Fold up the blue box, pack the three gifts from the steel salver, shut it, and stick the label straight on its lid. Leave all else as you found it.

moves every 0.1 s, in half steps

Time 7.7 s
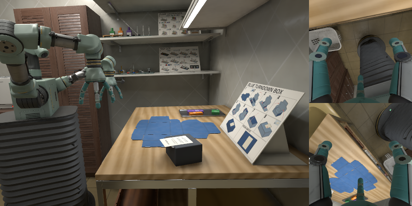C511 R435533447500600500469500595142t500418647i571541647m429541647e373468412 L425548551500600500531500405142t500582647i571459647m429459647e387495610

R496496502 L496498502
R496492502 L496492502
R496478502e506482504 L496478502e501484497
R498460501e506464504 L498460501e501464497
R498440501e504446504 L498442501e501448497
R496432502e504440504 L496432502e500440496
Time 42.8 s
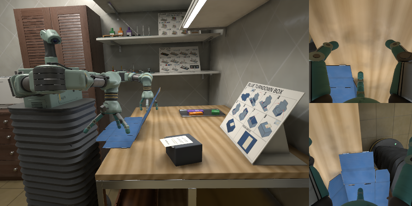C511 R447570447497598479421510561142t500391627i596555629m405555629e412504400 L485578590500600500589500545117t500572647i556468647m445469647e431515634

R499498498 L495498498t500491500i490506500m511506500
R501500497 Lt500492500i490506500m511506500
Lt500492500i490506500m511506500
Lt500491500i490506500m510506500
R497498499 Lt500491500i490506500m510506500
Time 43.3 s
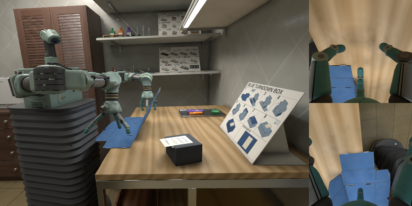C511 R448570447497598479421510561142t500391627i596555629m405555629e412504400 L485578590500600500589500545084t500558647i542476647m461478647e430515635

Lt500490500i490506500m510506500
Lt500490500i489506500m510506500
Lt500491500i490506500m504503500 B497500503
Lt500489500i495503500m504503500 B485499512
Lt500488500i496502500m503501500 B469498525
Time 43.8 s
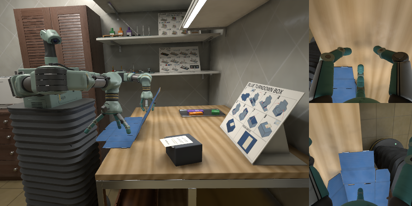C511 R447571449497598480420510560142t500391627i596555629m405555629e411504401 L482579593499600500589500546057t500542647i529483647m471484647e427515636

Lt500488500 B453497537
L484488504t500493498i489506497m510505497 B445496544
Lt500497500i499501500m501500500 B443496546
Lt500493498i493504497m507504497 B449496541
Lt500498501i504498501m496498501 B462497531
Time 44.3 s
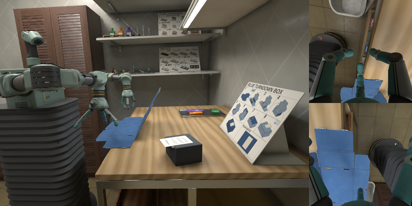C511 R427569468501598479413511547142t500391627i596555629m405555629e402504414 L441578615501600500581499559039t500530646i522487645m478487645e384515649

B480498516
hold
hold
Li501499500
hold
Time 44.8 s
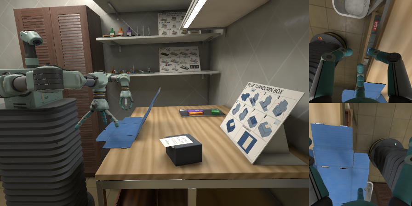C511 R428571469500598479412510546142t500391627i596555629m405555629e400504416 L439579616499600500580500560046t500531647i527485647m474485646e377515650

hold
hold
hold
hold
hold
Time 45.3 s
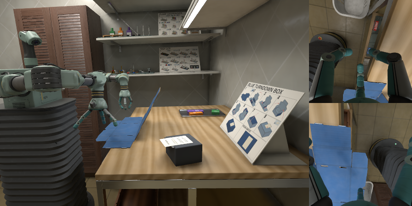C511 R426570469501598479412510546142t500391627i596555629m405555629e400504416 L438578616500600500580500560046t500531647i527484646m473485646e376515650

hold
hold
R479508495505510497500 L504492453500510500500
R462518492510522497500 L513488406500520500500
R449528487515530495500 L521486364500528500500
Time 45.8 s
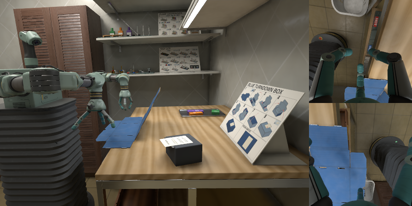C511 R423572469500598482415510552142t500391627i596555629m405555629e399506414 L439578609500600500584500555046t500531647i527484646m473485646e379515649

R445530485518534496500 L524486352502530499500
R444532486517534494500 L524486352500530500500
R440530487516534496500 L521484355500530500500
R441530489515532495500 L521484355500532500500
R441530489516532496500 L522484357500532500500
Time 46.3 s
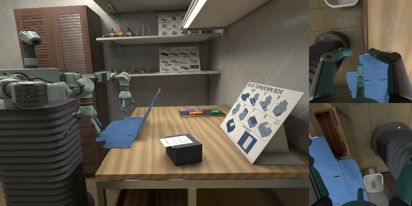C511 R412579467501600493430506571142t500391627i596555629m405555629e392516404 L444575579500600501593500536046t500531647i527484646m473485646e396514633

R443532488518532496500 L523486354499532498500
R443532488518534496500 L523486354499530498500
R443532488517534494500 L521486355499530498500
R442532491515534495500 L522486357500530500500
R446534496515530495500 L522486357500530500500
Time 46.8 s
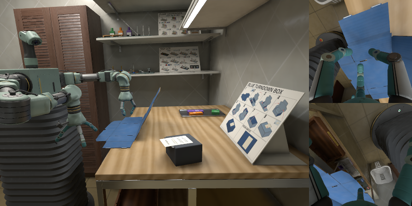C511 R401586465505600505449499586142t500391627i596555629m405555629e381526395 L450573549500600501599500515046t500531647i527484646m473485646e411512611

R453538504513526496500 L522486357500530500500
R466544517510520497500 L522490361499530498500
R478548527506514499500 L524498369499528498500
R489550537 L526518395497520499500
R496548540 L527536424498512501500
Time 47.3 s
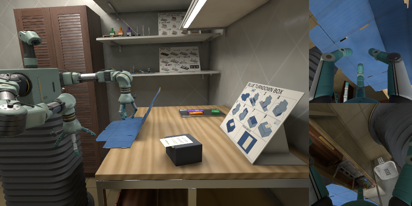C511 R396595469507599510460494591142t500391627i596555629m405555629e377535394 L455573522500600501600500496046t500531647i527484646m473485646e418511585

R499548543 L527550451
R499544543 L525552465
R498532532 L517538480
hold
hold
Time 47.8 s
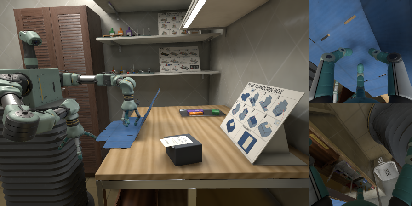C511 R396603475507599510459494591142t500391627i596555629m405555629e381542400 L459582516499600500600501495046t500531647i527484646m473485646e419516574

hold
hold
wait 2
R501496502 L498498505
hold
R500496504 L498498505
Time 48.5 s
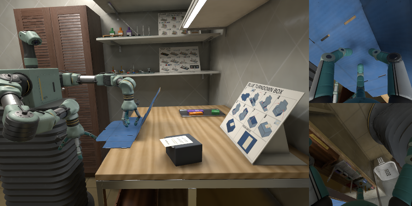C511 R396603475507599510459494591142t500391627i596555629m405555629e381542400 L459582517500600500600500495046t500531647i527484646m473485646e419517575

hold
hold
hold
R513498513 L498508501
R529498526 L496518502
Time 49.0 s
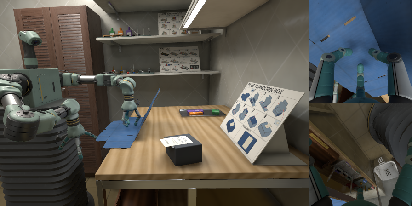C511 R397603476507599510459494591142t500391627i596555629m405555629e382542401 L459582517500600500600500495046t500531647i527484646m473485646e419517575

R542498539 L496530502499500498500
R543494541 L497530504
R530476530 L497522504
R519456515496500502500
R515440504495500503500e529454513
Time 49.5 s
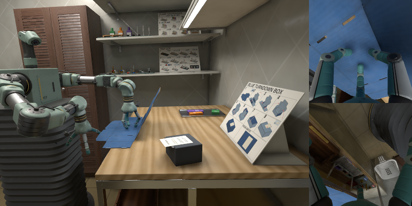C511 R403599481507599509459494591142t500391627i596555629m406555630e388541407 L459585517501600500600499495046t500531647i527484646m473485646e419519575

R519434502493500504500e530448512 Lm499500501
R529434499493500504500m497501498e529444513 Li500501501
R538436499494502505500m494501496 Lt500501500i500501502
R545438500494502505500m492502493 Lm499500502
R547440501492502506500m491502492
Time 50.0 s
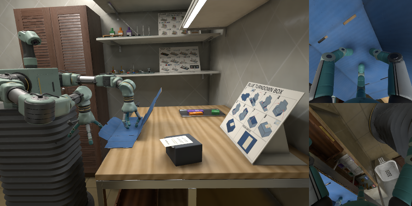C511 R409587481503600504459498591142t500391627i596555629m410555633e394531410 L460585517501600500600499495045t500533647i527487646m473488646e419519575

R552446501494502505500m490501491 L494520501501502502500i501498502m499496502
R555454499493502504500m490501491 Lt500498500
R562468498m491501492 Li501496502m499494502
R566480498m492502492 Li501495502m498493502
R568498497 Lm498492502
